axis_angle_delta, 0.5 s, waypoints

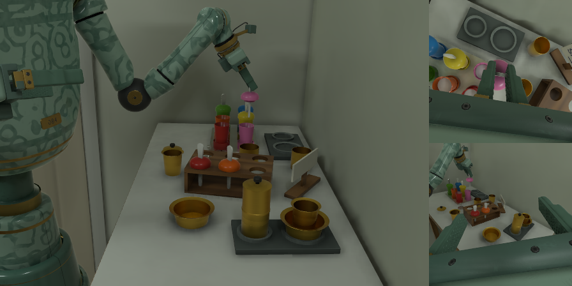R 352 -190 1169, 43 90 -7, 86 -38 35, 110. L 440 489 1037, 46 31 -83, 56 -83 0, 16. Base. Camera 825 -706 1326, -36 86 -35, 92 39 2

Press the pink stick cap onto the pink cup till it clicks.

right position: 0.0 0.0 0.0
left position: -1.3 2.7 -2.1; rotation: 0.11 0.22 0.97 0.7; gripper: 0.0
base: 0.0 0.0 0.0
